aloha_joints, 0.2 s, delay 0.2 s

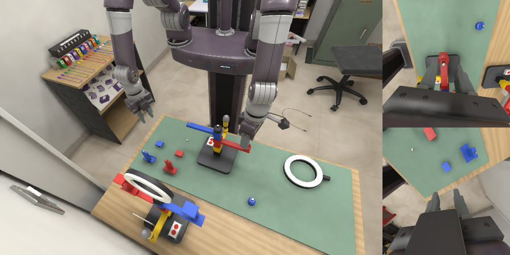R joints 0 39 9 110 0 22 -68, 433 -188 197, -1 0 -100, 93 -38 -1, 33. L joints 10 7 61 86 7 22 -119, 403 243 192, 8 -3 -100, 97 -22 8, 39. Torso joints 834. Base. Camera 806 265 765, -53 -33 -78, -41 90 -11
[0.183, 0.122, 1.057, 1.505, 0.117, 0.385, -2.086, 0.42, -0.002, 0.688, 0.151, 1.928, -0.002, 0.381, -1.181, 0.36, 0.834, 0.000, 0.000, 0.000]

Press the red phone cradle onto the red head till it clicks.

[-0.009, 0.335, 0.908, 1.290, 0.055, 0.552, -1.812, 0.27, -0.001, 0.687, 0.151, 1.929, -0.002, 0.380, -1.182, 0.36, 0.834, 0.000, 0.000, 0.000]
